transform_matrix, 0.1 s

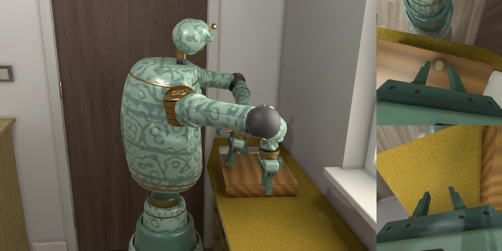R 369 -215 137, 0 1 -100, 0 100 1, 46. L 282 111 90, -24 0 -97, -1 100 0, 44. Base. Camera 55 -1457 808, 3 94 -33, 100 -3 0
right matrix: -1.000 0.004 -0.003 0.369 0.004 1.000 0.011 -0.215 0.003 0.011 -1.000 0.137; gripper: 0.046
left matrix: -0.971 -0.007 -0.241 0.282 -0.006 1.000 -0.003 0.111 0.241 -0.001 -0.971 0.090; gripper: 0.044
base: 0.000 0.000 0.000

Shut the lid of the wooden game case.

right matrix: -1.000 0.004 -0.003 0.369 0.004 1.000 0.011 -0.215 0.003 0.011 -1.000 0.138
left matrix: -0.970 -0.006 -0.242 0.291 -0.005 1.000 -0.004 0.116 0.242 -0.003 -0.970 0.116
